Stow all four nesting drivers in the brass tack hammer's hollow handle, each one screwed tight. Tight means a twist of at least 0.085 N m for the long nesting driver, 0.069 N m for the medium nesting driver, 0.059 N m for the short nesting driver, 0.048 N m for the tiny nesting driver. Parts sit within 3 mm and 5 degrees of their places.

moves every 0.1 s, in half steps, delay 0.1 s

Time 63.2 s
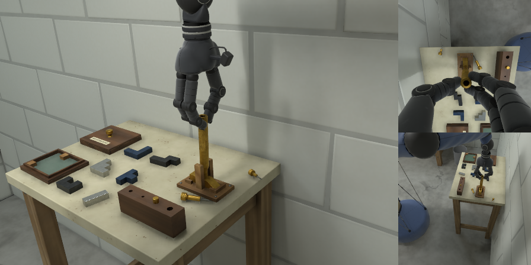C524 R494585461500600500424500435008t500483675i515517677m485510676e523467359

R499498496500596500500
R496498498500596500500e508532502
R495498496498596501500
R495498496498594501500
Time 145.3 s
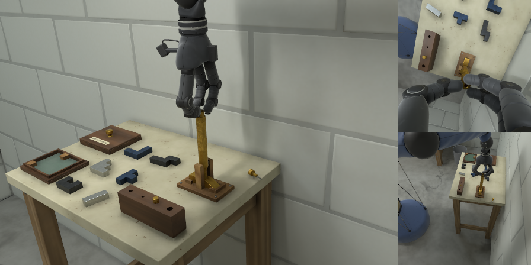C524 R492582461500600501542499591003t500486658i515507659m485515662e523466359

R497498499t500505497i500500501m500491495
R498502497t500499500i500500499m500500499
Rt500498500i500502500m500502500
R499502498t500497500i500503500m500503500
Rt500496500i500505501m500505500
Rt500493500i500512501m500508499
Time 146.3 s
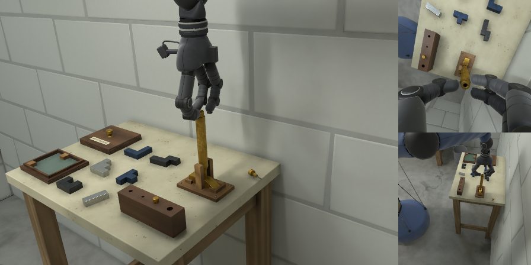C524 R492583461500600500543500590023t500477658i515523660m485524660e523467359

Ri500497500m500498500
R497496499
R513474506500502500500
R537442517500504500500e481458503
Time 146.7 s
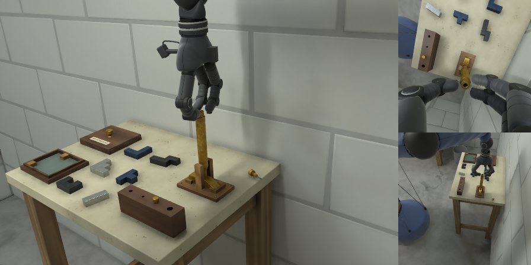C524 R493582461500600500543500590022t500477658i515521660m485521660e523466359

R561458527500508500500e474460512
R576510536500510500500e484516527
R572568534500512500500e501568531
R558602527499514498500
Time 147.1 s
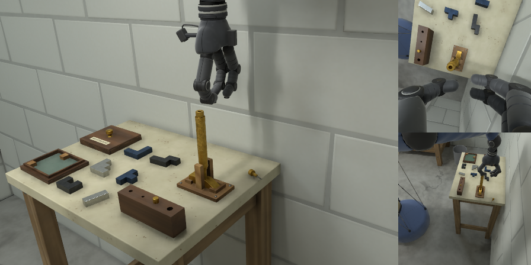C524 R507579468499600500549500587021t500477658i515521660m485521660e520466363

R543614518501514497500
R530612514502512496500
R525600510503510498500e496576524
R520590509502508499500e493568522
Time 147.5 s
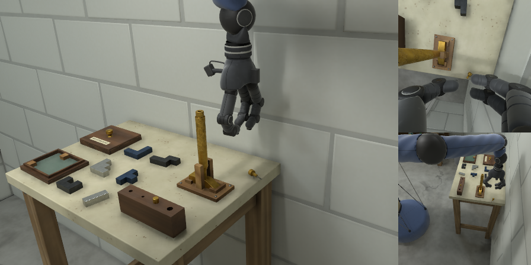C524 R517604472499600499557501582021t500477658i515521660m485521660e519483368

R516574506502506499500e491560520
R510560505
R504540502503502498500
R499522498
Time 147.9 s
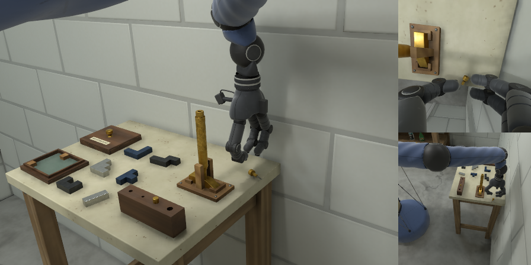C524 R521620474499600499560501580021t500477658i515521660m485521660e519493371

R499508498
hold
R496498501
hold
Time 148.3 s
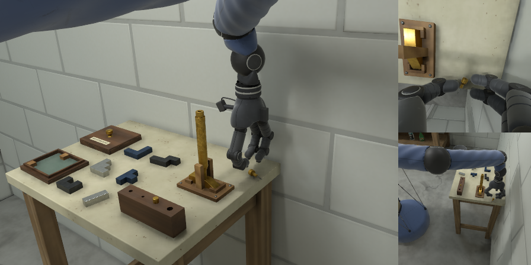C524 R521622474500600500560500580021t500477658i515521660m485521660e519494371

hold
R497500499
R497504499500498500500
R496506501500496500500
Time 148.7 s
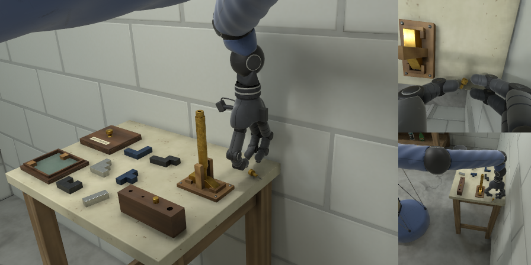C524 R521623474500600500560500580021t500477658i515521660m485521660e519494371

R496506501499496498500
R496508501499496498500
R496508501500496500500
R497506499500496500500
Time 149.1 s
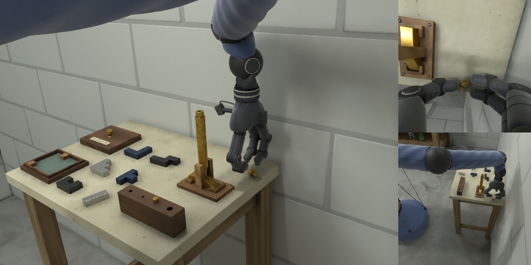C524 R520625474500600500557500582021t500477658i515521660m485521660e518496372

R499506498
R497508499
R497508499
R497508499
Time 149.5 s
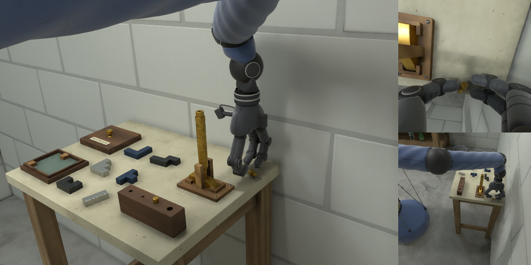C524 R520627474500600500556500583021t500477658i515521660m485521660e517497373

R496506498
R496506498
R499506498
R497508499
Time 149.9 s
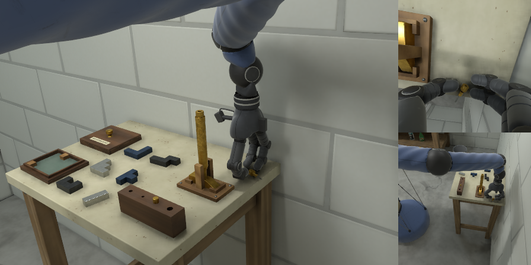C524 R520629474500600500556500583021t500477658i515521660m485521660e517499373

R497508499
R497508499e492510510
R497496499e493508507
hold
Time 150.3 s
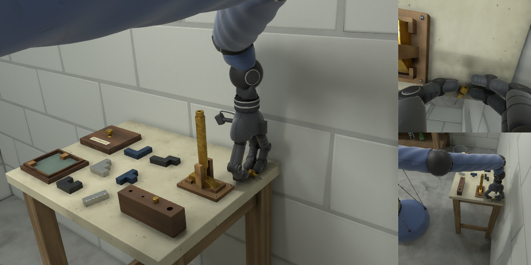C524 R520631474500600500556500583021t500477658i515521659m485521660e517499373

R499498498
hold
hold
hold
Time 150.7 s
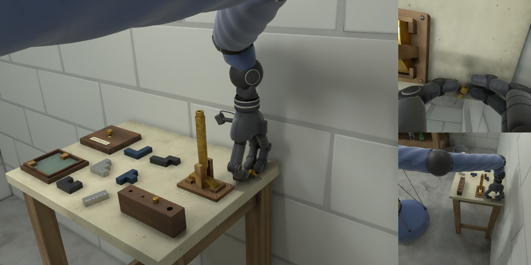C524 R520630474500600500556500583021t500477658i515521660m485521660e517499373

Rt500504500i500496500m500495500
hold
R497500499i500496500m500495500
Rt500503500i500496500m500495500
Rt500503500i500496500m500495500
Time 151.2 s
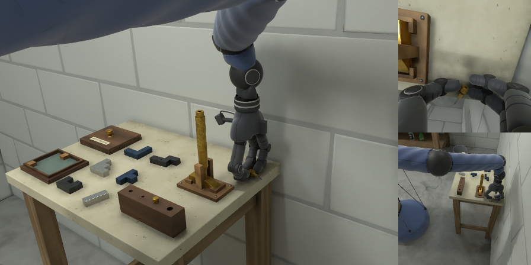C524 R520631474500600500556500583013t500481658i515517660m485516660e517499373

Rt500503500i500496500m500495500
Rt500499500i500496500m500501500
Rt500498500i500496500
Ri500496500
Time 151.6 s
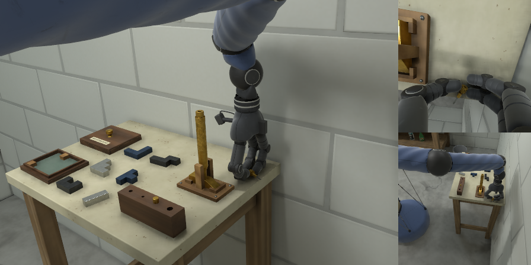C524 R520631474500600500556500583008t500482658i515512660m485514660e517499373

Ri500496501
Rt500501500i500501500m500499500
Rt500504499i500499499m500497499
Rt500507497i500498498m500495498
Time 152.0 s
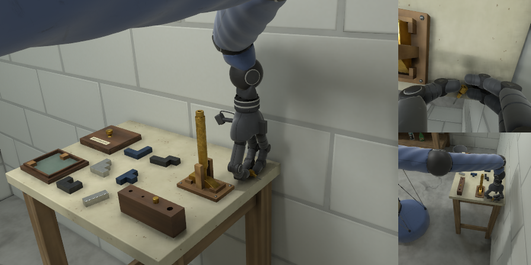C524 R520631474500600500556500583008t500482658i515509659m485515659e517499373

hold
Rt500505498i500497499m500495498
Rt500504499m500494498
hold
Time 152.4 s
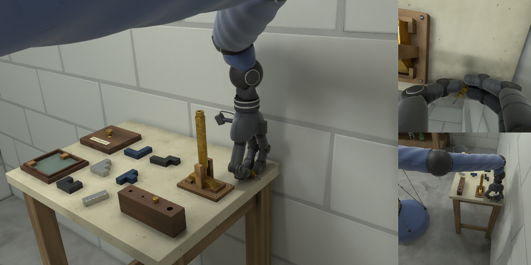C524 R520631474500600500556500583002t500485657i515506658m485514659e517499373

Rt500504499i500499500
Rm500493498
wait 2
R498486497
R496468498501500502500
R493446497509500506500
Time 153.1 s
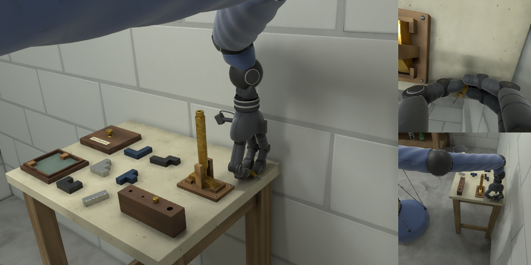C524 R520629474500600500556500583002t500485658i515505658m485514660e518498372

R491430494518498512500e553468439
R489422490526498519500e573464410
R485420491534498523500t500505498i500499500m500492496e579478394
R482422490536496526500
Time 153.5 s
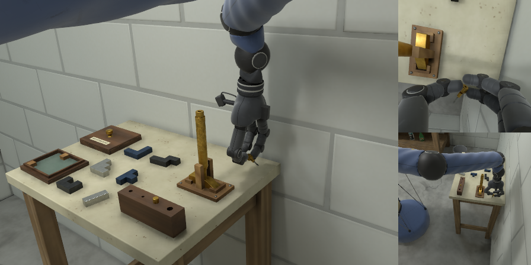C524 R518614473490598515556493583002t500485658i515505658m485514660e533489353

R483426489539496527500
R485426491542496528500
R485426491544496531500e561546374
R482424490548496533500e555558371
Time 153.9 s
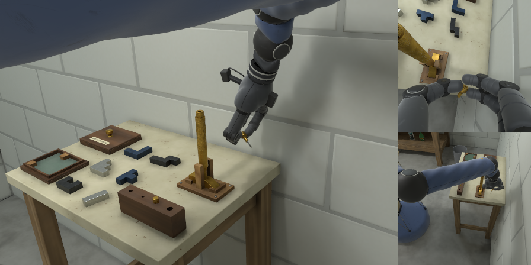C524 R514598472471586542556479580001t500486658i515504658m485514660e549494326

R481418489553496534500e548574369
R480414487557496537500e537592373
R474410486558498538500e525598388
R464412481560498537500e513602403
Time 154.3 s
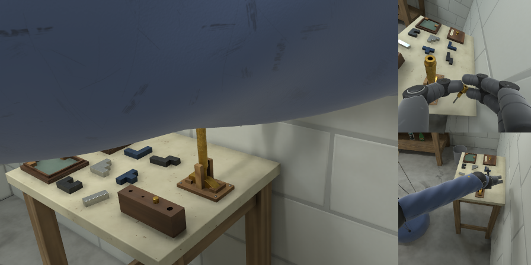C524 R509579470452554569562465571001t500486658i515504658m485514660e557510299

R450422475559498536500e503602417
R436454468548498531500
R434480469540498524500
R442498473529498519500
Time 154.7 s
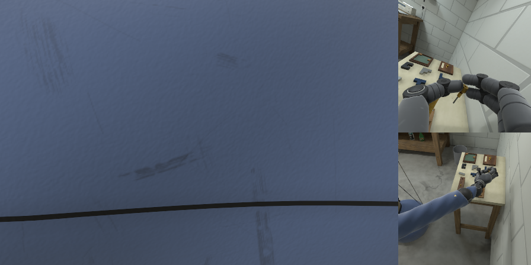C524 R500565466444518581569457558001t500486658i515504658m485514660e557524287

R459510481519500511500
R480514491
R491512497
hold
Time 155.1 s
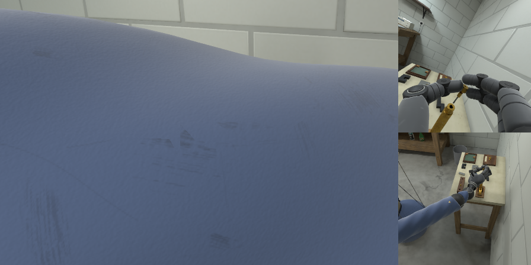C524 R491566462443501582573455552001t500486658i515504658m485514660e556535283

R497500499501500502500
hold
hold
hold
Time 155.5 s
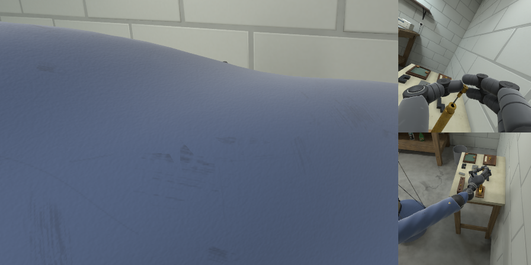C524 R491567462443500582573455551001t500486658i515504658m485514660e555536284

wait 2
R497498499503500498500
R494502499508500495500
R494504499510500493500e499504506
R496504498508500495500
